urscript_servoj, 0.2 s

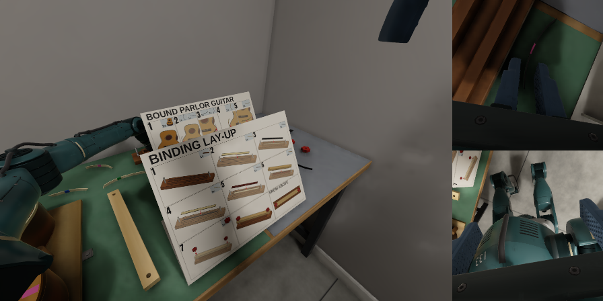R joints 161 25 -105 88 -27 109 -114, 272 -94 467, 0 0 -100, 0 -100 0, 110. L joints 73 55 -78 54 102 -51 148, 645 450 25, 54 -23 -81, -40 -92 0, 17. Torso joints 372. Base. Camera 114 27 459, 79 26 -56, 31 -95 0
servoj([2.8057, 0.4375, -1.8304, 1.5353, -0.4627, 1.9081, -1.9946]) # right
rq_move(0) # right
servoj([1.2769, 0.9619, -1.3684, 0.9511, 1.7751, -0.8833, 2.5812]) # left
rq_move(215) # left
set_torso([0.372])
set_base([0.000, 0.000, 0.0000])

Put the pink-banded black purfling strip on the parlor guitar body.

servoj([1.2618, 0.9577, -1.3653, 0.9454, 1.7773, -0.8691, 2.5729]) # left
